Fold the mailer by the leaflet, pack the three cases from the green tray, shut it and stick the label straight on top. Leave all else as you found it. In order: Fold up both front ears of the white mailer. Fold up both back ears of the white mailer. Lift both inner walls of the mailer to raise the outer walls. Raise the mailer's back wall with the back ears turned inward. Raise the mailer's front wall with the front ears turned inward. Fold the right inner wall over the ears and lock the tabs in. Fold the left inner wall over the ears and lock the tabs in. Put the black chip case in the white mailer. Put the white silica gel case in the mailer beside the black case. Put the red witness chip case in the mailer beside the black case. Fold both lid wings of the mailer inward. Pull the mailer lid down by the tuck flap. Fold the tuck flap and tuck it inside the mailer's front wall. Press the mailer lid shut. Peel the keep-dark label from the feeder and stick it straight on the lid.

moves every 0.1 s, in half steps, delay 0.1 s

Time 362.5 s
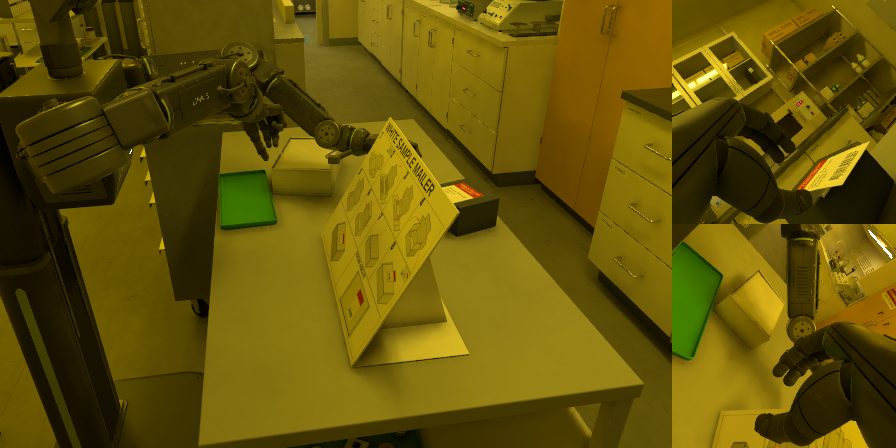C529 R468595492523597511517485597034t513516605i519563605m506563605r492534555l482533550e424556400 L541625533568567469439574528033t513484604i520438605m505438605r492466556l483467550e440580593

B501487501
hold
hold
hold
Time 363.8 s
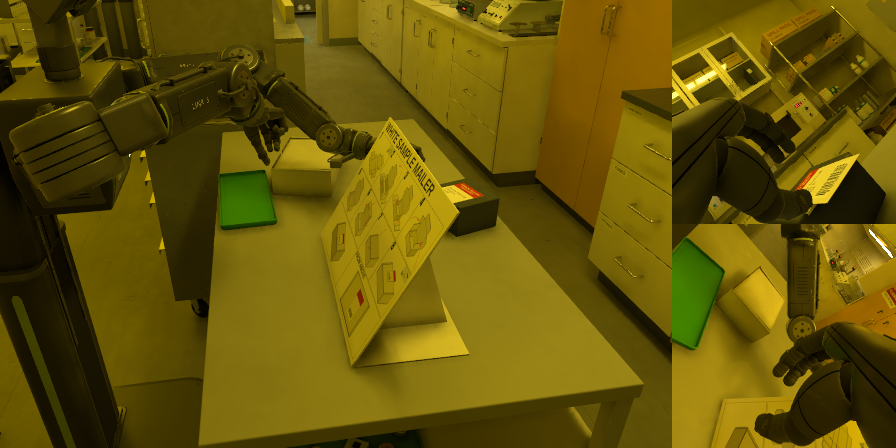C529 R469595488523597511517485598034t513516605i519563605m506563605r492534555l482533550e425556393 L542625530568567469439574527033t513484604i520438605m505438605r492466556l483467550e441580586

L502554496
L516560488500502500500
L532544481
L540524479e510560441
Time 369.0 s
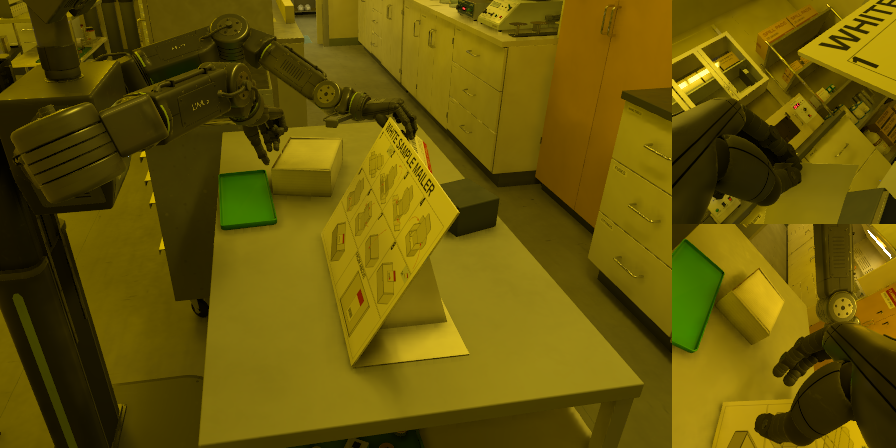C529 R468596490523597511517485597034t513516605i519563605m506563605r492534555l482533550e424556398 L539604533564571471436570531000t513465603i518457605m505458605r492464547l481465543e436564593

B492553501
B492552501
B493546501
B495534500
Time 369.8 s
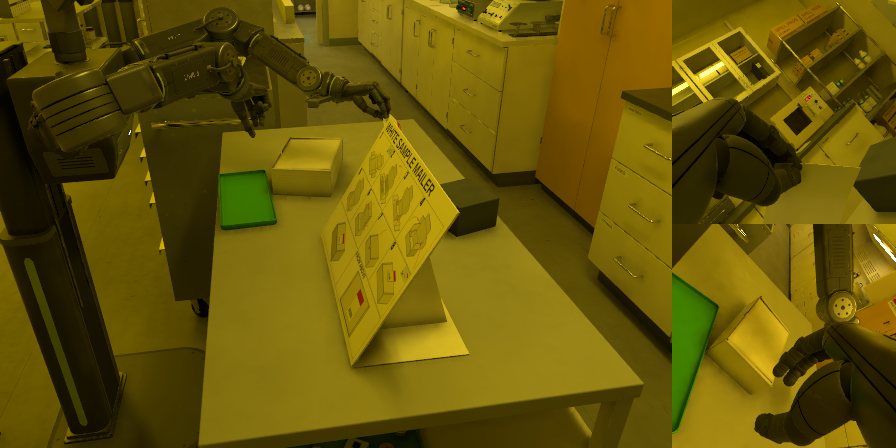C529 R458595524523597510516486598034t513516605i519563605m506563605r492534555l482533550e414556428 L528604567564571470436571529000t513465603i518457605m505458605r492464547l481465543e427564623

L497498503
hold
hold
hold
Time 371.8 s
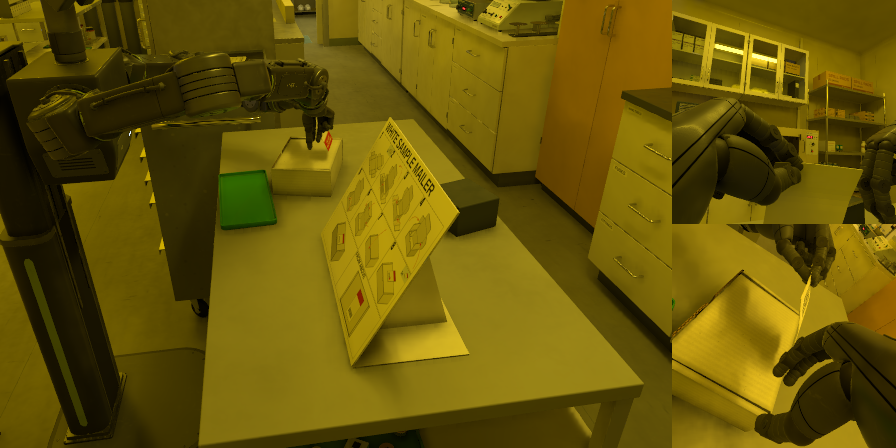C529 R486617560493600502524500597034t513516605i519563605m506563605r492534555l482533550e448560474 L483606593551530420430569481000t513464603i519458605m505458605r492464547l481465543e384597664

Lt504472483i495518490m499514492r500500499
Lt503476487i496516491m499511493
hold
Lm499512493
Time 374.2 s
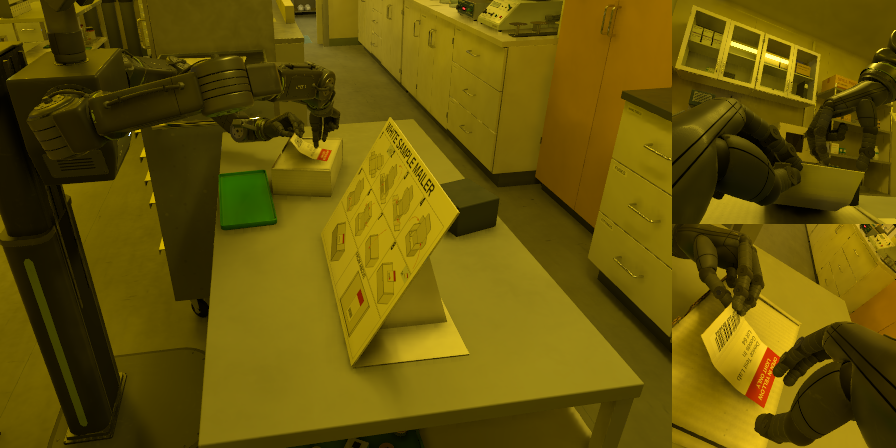C529 R489622576493600502524500597034t513516605i519563605m506563605r492534555l482533550e450565489 L473627596554524419430567474000t513464603i519458605m504457605r492464546l481465543e379602664

R503530547
hold
R498504504
hold
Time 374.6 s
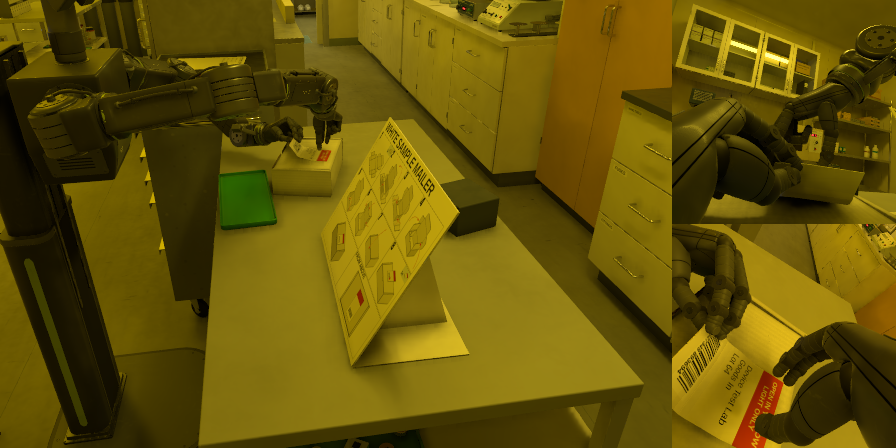C529 R490628586493600502525500597034t513516605i519563605m506563605r492534555l482533550e451570500 L472629595553524419430567474000t513464603i519458605m504457605r492464546l481465543e379603663

L499498499
hold
R497502497 L499498499500498500500
R497516497 L499498499500496500500
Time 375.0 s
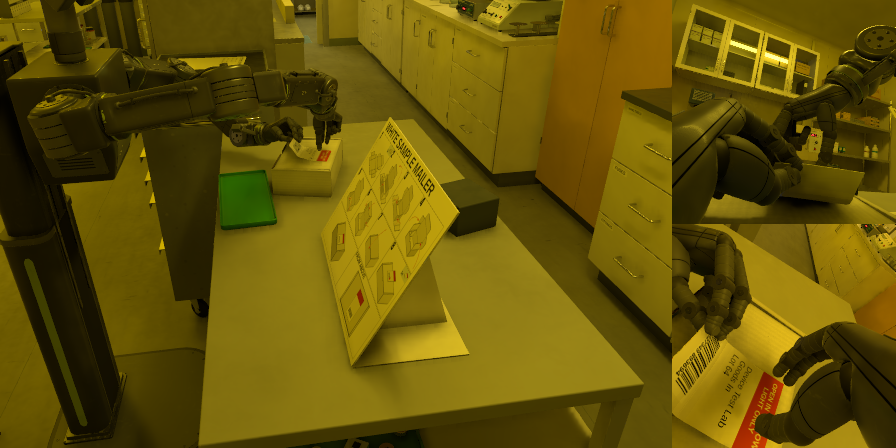C529 R490628587493600503525499597034t513516605i519563605m506563605r492534555l482533550e451571500 L472629595553524419430567474000t513464603i519458605m504457605r492464546l481465543e379603663

R497532497 L497500500500494500500
R497538497
R497534497 Lt504476487i496517490
R497520497
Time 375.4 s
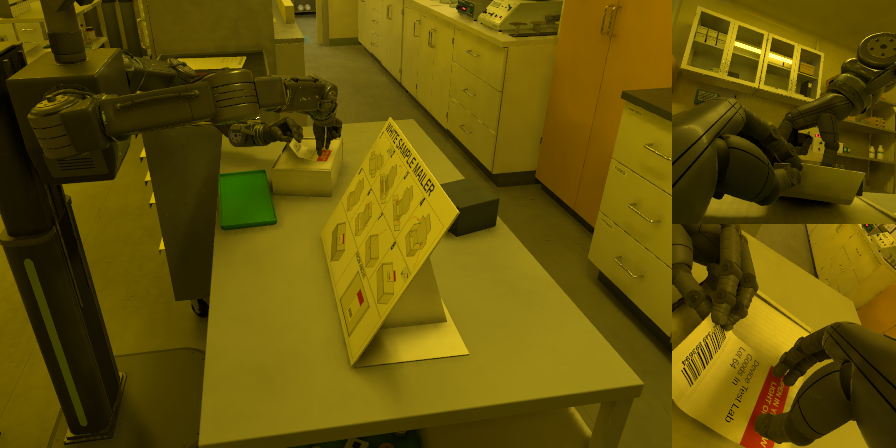C529 R490633587493600503525499597034t513516605i519563605m506563605r492534555l482533550e451573500 L472629596556524420431567472000t513464603i519458605m504457605r492464546l481465543e379604663

hold
hold
hold
Rt500501500
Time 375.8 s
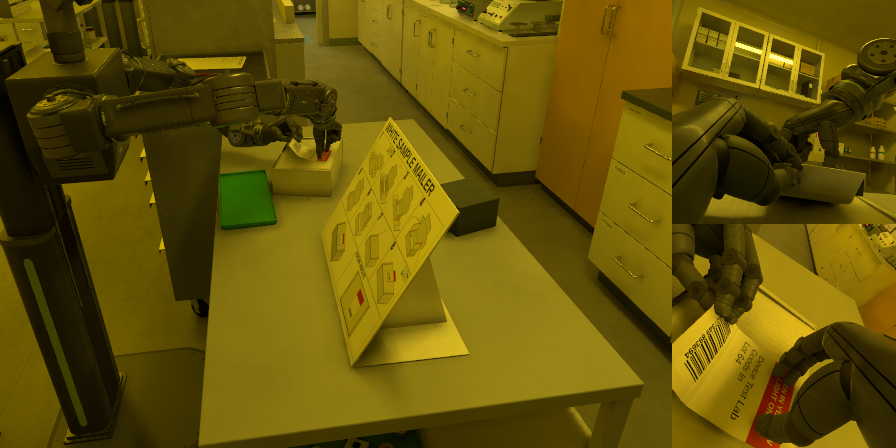C529 R490634587494600503525499597034t513516605i519563605m505563605r492534555l482533550e451574501 L472629596556524421431567472000t512465603i519458604m504457606r492464546l481465543e379604663

hold
L503498497
hold
Rm499499501
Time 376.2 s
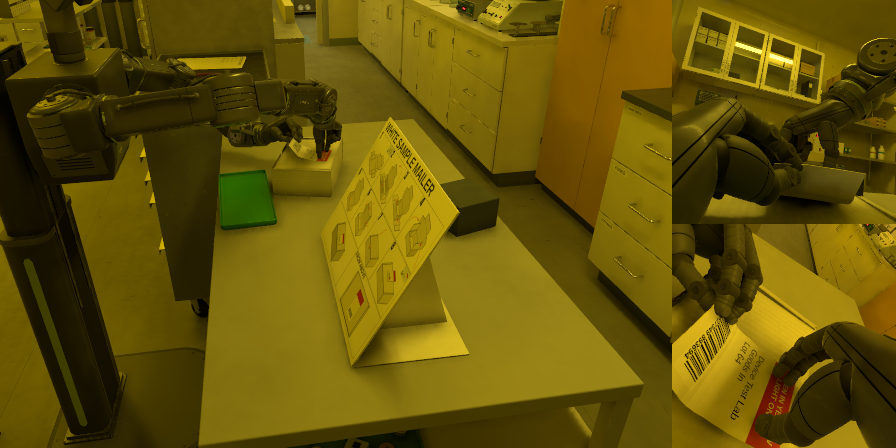C529 R490634587494600503525499597034t513516605i519563605m505563605r492534555l482533550e451574501 L472629596556524421431567472000t512465603i519458604m504457606r492464546l481465543e379604663

hold
hold
Lt502487495i498509496m500506497
Lt500499500i500501500m500501500
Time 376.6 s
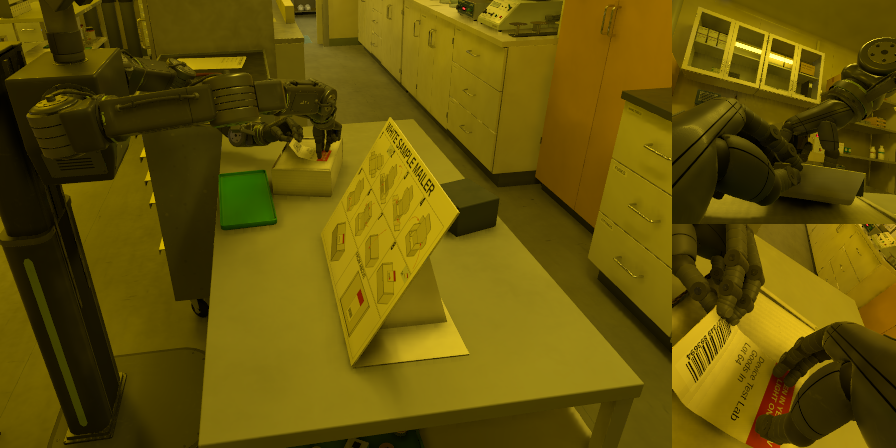C529 R490634587494600503525499597034t512516605i519563605m505562605r492534555l482533550e451574501 L472629596556524421431567472000t513465603i519458604m504457605r492464546l481465543e379604663

Rt501502500m500500501 Lt500501500i500499500m500499500
Lt500501500i500498500m500498500
Lt500502499i500498499m500498499
Lt500503500i500498500m500497500
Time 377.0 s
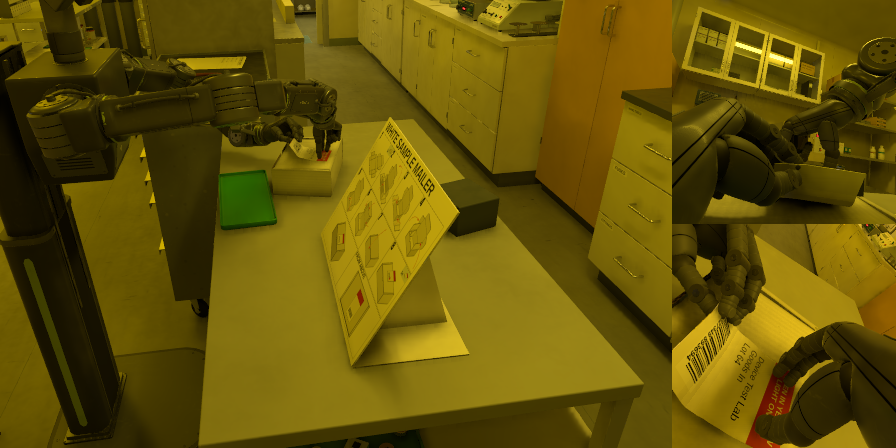C529 R490634587494600503525499597034t512515605i519563605m505562605r492534555l482533550e451574501 L473629596556524421431567472000t512466603i520456605m504456606r492464546l481465543e379604663

Rm500500501 Lt500510501i500492500m500491500r500501503l500501503
Rt501503500 Lt500512501i500491501
Lt501512501m501493499r500502506l501501505
Lt501509501m501497500r500501503l501500503
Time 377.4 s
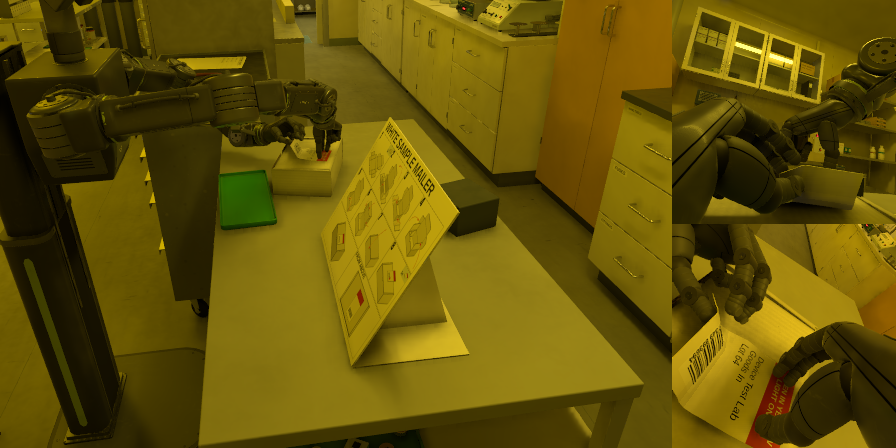C529 R490634587494600503525499597034t512516605i519563605m505562605r492534555l482533550e451574501 L473629596556524421431567472012t512474604i520449605m504448606r492465549l481466545e379604663

hold
Lr500500502l500500501
Lt500497500l500500501
Lt500494500l500500501
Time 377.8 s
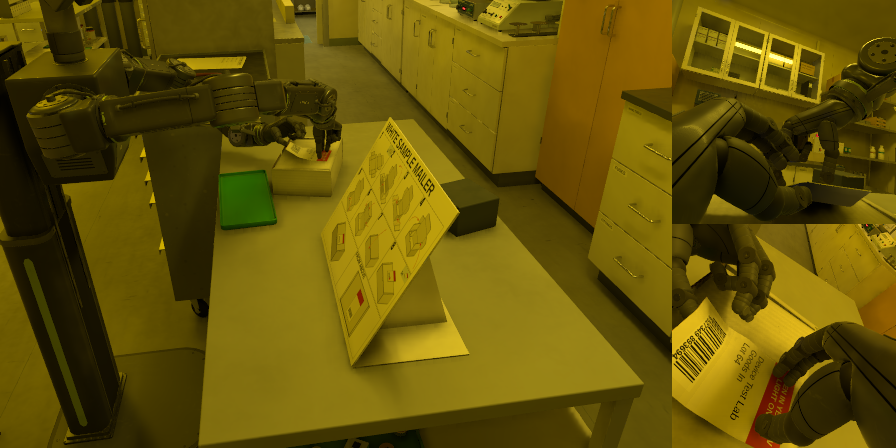C529 R490634587494600503525499597034t513516605i519563605m505563605r492534555l482533550e451574501 L473629596556524421431567472024t513482605i520446605m505445606r492466552l482466548e379604663

Rt501503499 Lr500500502l500500501
hold
L492498500l501501501
Rt500501500 L474498502
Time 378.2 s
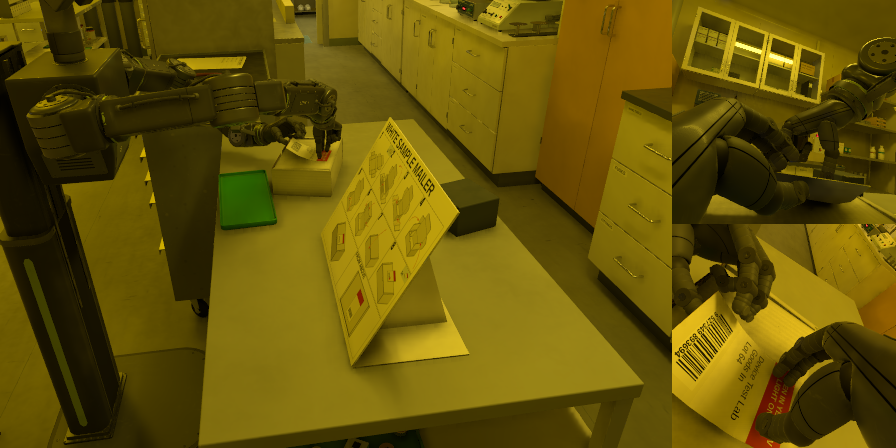C529 R490634587494600503525499597032t513518604i519563605m505562605r492534555l482533550e451574501 L473629596556524421431567472018t513476605i520446605m505445606r492466555l482466549e379604663

R499508496t499498501m500501501 L460496502503500500500
L455494502508502500500
Rt499497501 L462492497518506499500
L478490494528510498500
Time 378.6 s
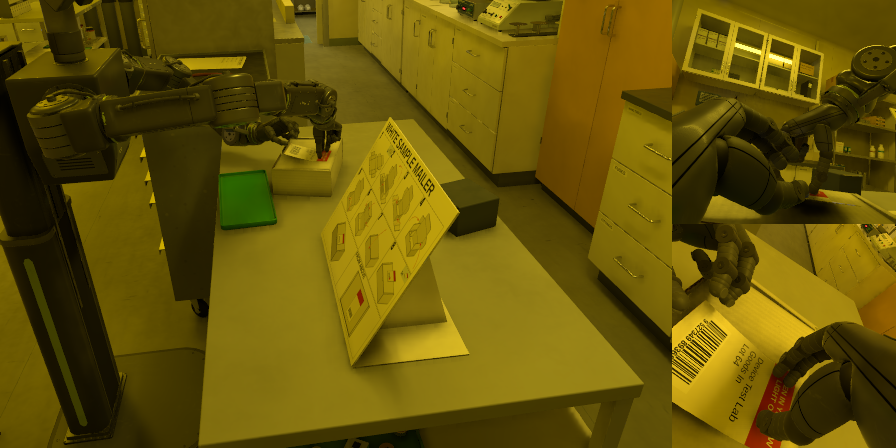C529 R490634587494600503525498597031t513519604i519563605m505561605r492534555l482533550e451575501 L467628596556526421431567473018t513476605i520446605m505445606r492466555l483467550e375602665

Rm500502502 L492486488537514498500
Rt499496500 L499484487541514497500
Rt499495500 L499484484544516497500
Rm500503502 L498486486544516497500
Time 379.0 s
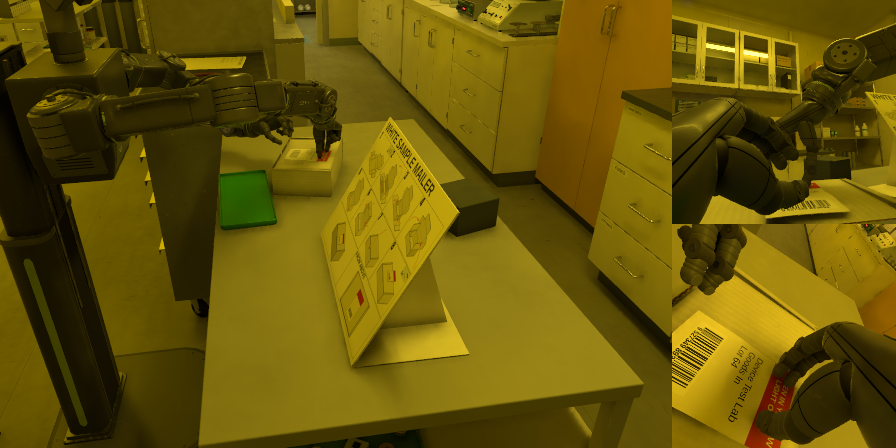C529 R490634587494600503525498597031t513518604i519563605m505561605r492534555l482533550e451575501 L464627595551541424430571492018t513476605i520446605m505445606r492466555l483467550e372598666

Rt499496500 L499486487542514498500
L499486487542514498500
L499484484542514498500
Rt500499501m500504502 L499484484544514497500
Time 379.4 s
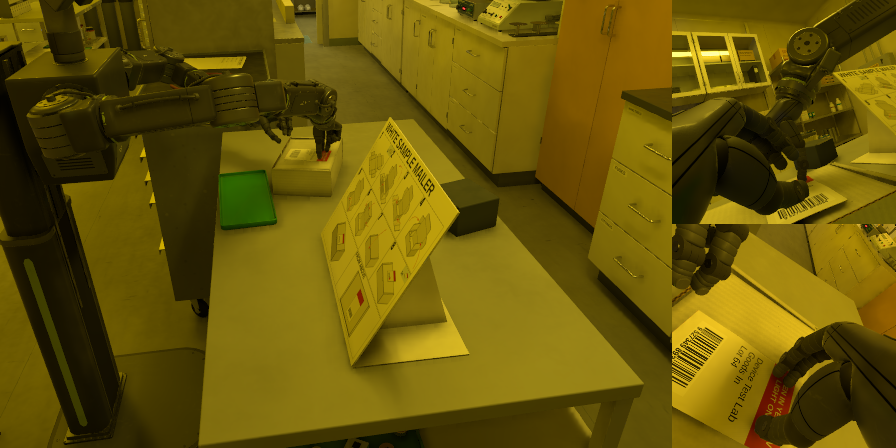C529 R490634587494600503525498597035t512515604i519563605m505561605r492534555l482533550e451575501 L464625593545559433432571517018t513476605i520446605m505445606r492466555l483467550e372594667

L498486483544514497500
Rt500500501 L499486482542516498500
L502488482542516498500
Rt500500499 L503488483544514500500
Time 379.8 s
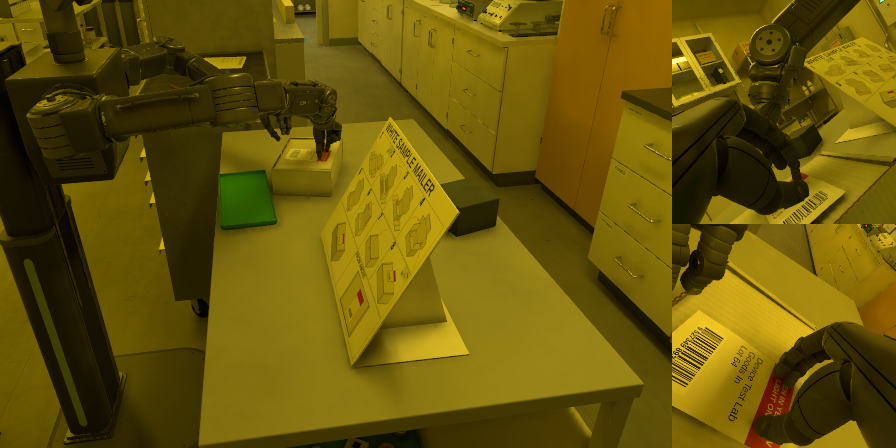C529 R490634587494600503525498597034t512515605i519563605m505562605r492534555l482533550e451574501 L463623591540574447436565541018t513476605i520446605m505445606r492466555l483467550e375586667

Rm500504502 L522492485537510498500
L551500487524506499500
Rt500501500 L560504488
L543504490
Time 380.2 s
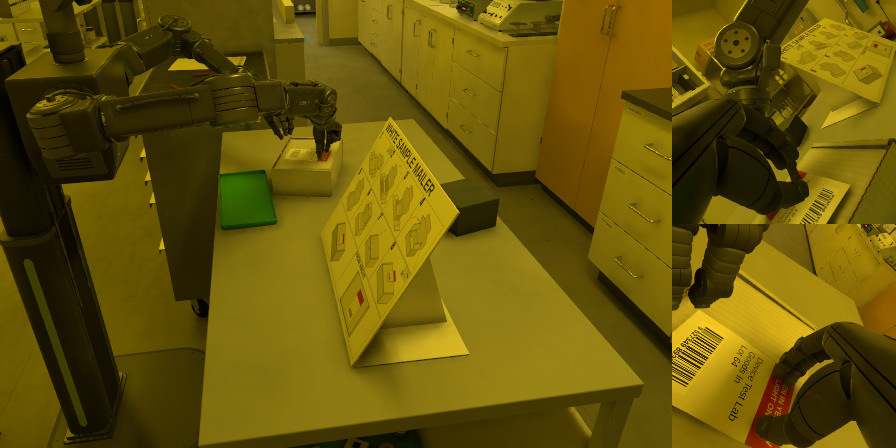C529 R490634587494600503525498597034t512515604i519563605m505562605r492534555l482533550e451575501 L467622589538584461439554558018t513476605i520446605m505445606r492466555l483467550e384572664

Rm500505502
hold
hold
L514510498t499497500i500503500m500503500
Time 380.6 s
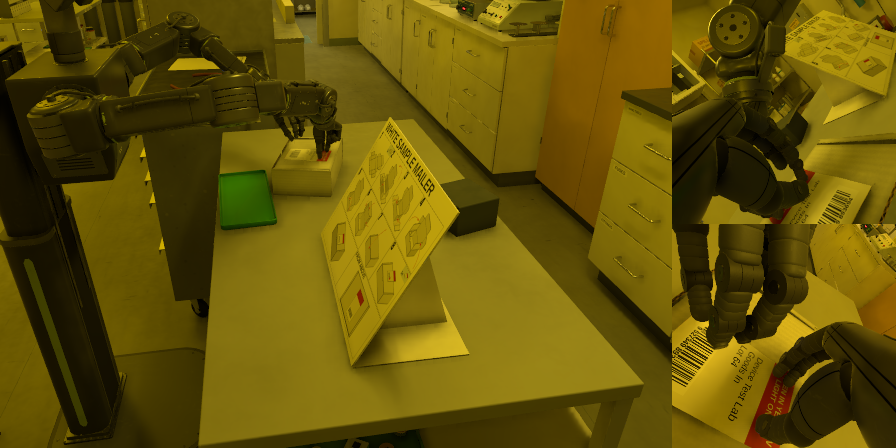C529 R490634587494600503525498597034t512516604i519563605m506562605r492534555l482533550e451574501 L472623588537585462440553560018t513476605i520446605m505445606r492466555l483467550e389571662

Rt501501500 L531524495t499495500i500505500m500506500
Rm500505502 L540534493t500495500
L540536493t500495500i500505500m500506500
Rm499506502 L527534494t500495500i500505500m500506500
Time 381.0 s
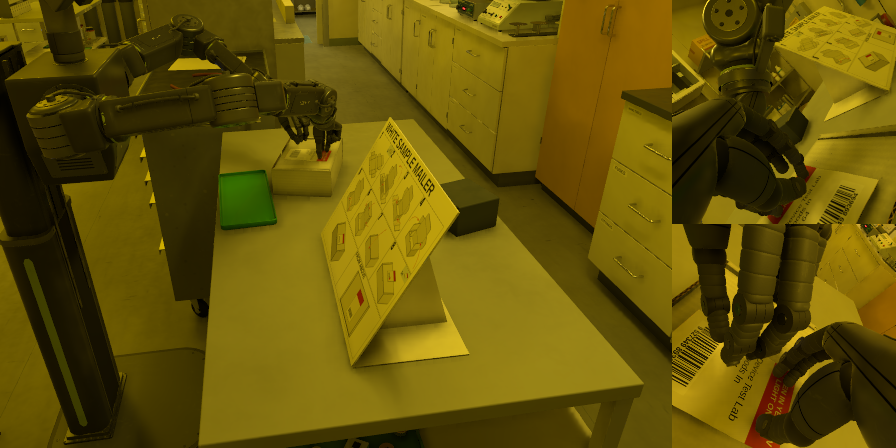C529 R490634587494600503525498597034t512516604i519563605m506562605r492534555l482533550e451574501 L477626588537585462440553560010t512472605i520450605m505450606r492466555l483467550e393573660

L514532498t500495500i500505500m500506500
L504530499t500495500i500506500m500505500
L500526500t500496500i500503500m500501500
L500518500t501488496i499506498m500506497
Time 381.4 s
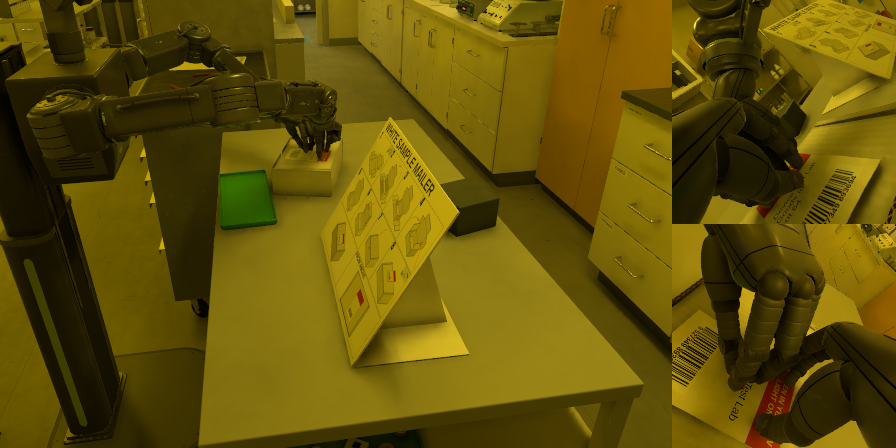C529 R490634587494600503525498597033t512516604i519563605m505562605r492534555l482533550e451574501 L480632587537585462440553560000t513467605i520455606m505457606r492466555l483467550e397578659

L497510500t502478490i497512495m499511493r500500498l500500498
L486506500t503474486i496514493m499514491
L473502501t504474485i496513493m498514491r500500497
Rm500506502 L465500503t503482491i497508496m499509495l501500498
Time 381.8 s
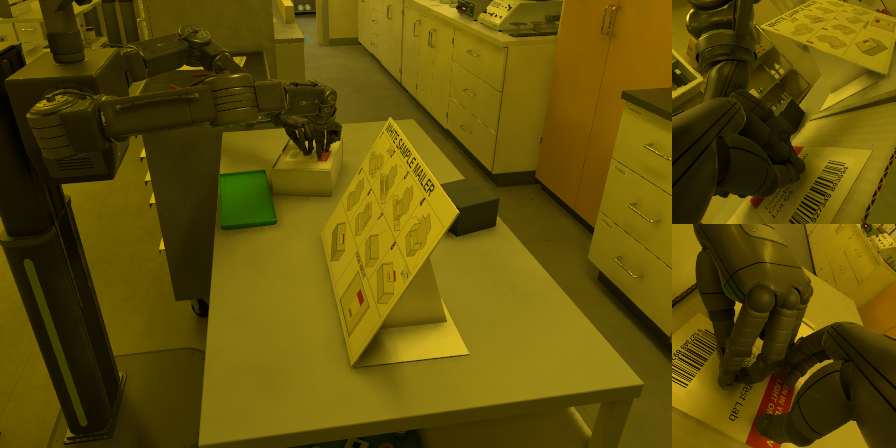C529 R490634587494600503525498597033t513516604i519563605m505562605r492534555l482533550e451575501 L479635588537585462440553559000t512461603i520460605m505459605r492466554l482467548e396580659

L460500505t503482490i497509496m499509495r500500498
L460500505t501491495i499505498m499505498r500500498l501500498
L462498503t500500499i500501500m500501500r500500498l500500498
L466484502t499502500i500500501m499499501r499500498l500500498
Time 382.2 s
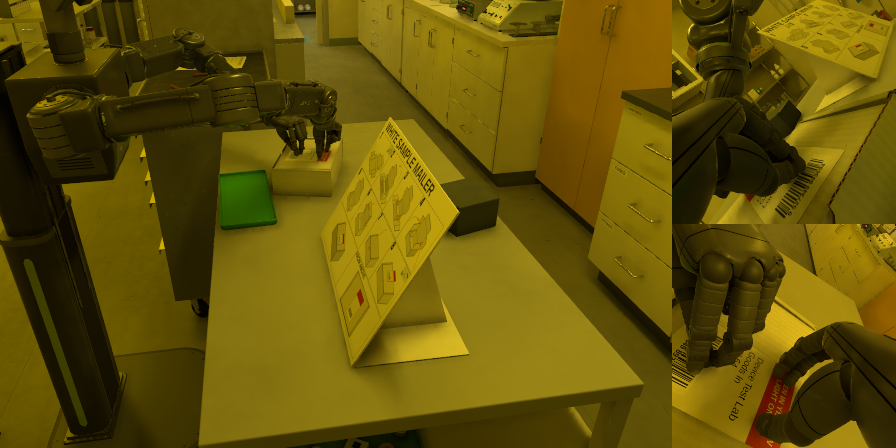C529 R490634587494600503525498597033t513517604i519563605m505562605r492534555l482533550e451574501 L473635589538585463440553559000t513459602i521459605m505460604r492466551l483467546e390582662

L469470502l500499499
L452472501497494500500r499499499l500499500
R497508497 L432486504497486500500r500499500
R486510500e499494501 L419506508499482499500r500499501l500500501
